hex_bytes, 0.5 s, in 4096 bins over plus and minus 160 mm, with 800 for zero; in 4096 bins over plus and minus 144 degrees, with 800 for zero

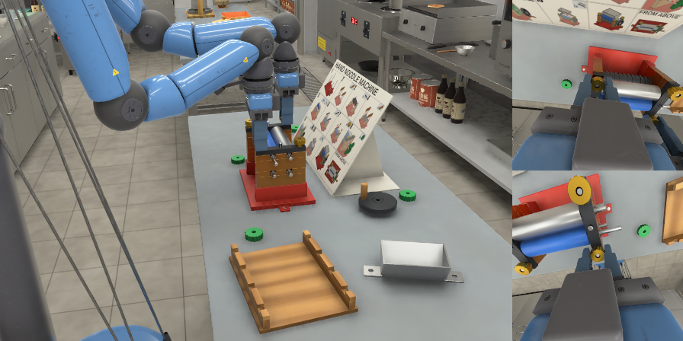R -7 440 1093, 0 100 0, 11 0 -99, 26. L 61 440 1258, 0 100 0, 11 0 -99, 26. Base. Camera 600, -2 42 91, 100 4 0

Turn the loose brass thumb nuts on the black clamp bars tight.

80180C802801801B55FFF7FF7FB803800801B54FEF800800800
